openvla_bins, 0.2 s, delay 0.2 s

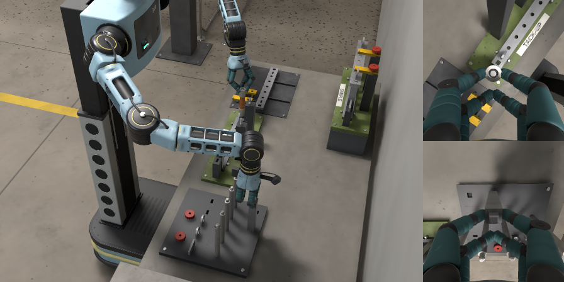R 110 178 1549, 0 74 67, -31 64 -70, 17, tips 18 -16 129, 19 17 130, -19 5 126, -19 -4 125. L 114 -205 1958, 11 91 40, -96 20 -21, 15, tips 18 16 129, 19 -16 130, -19 -5 126, -19 5 126. Base. Camera 1319, 0 -73 -68

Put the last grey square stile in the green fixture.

128 127 127 128 128 128 4 128 128 128 128 128 128 128 128 128 128 128 128 128 128 128 128 128 128 0 128 128 128 128 128 128 128 128 128 128 128 128 128 128 128
